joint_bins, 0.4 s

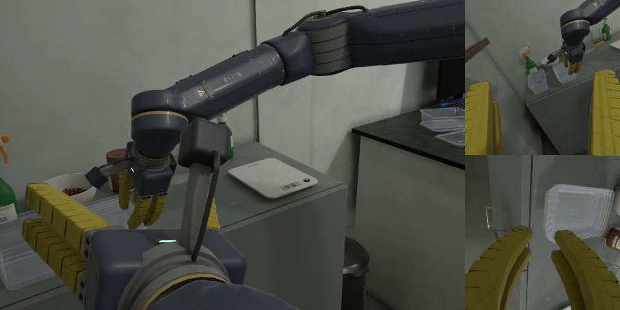R joints 82 17 -99 69 -147 86 -14, 798 -141 921, 43 -20 -88, 66 -60 46, 27. L joints 21 46 -17 127 -125 40 -31, 586 191 1138, 69 -72 -7, -71 -65 -28, 110. Camera 380 478 1320, 30 -88 -37, -95 -31 -5

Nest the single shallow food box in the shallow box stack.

142 132 126 149 130 145 131 140 128 128 128 128 128 128 128 255
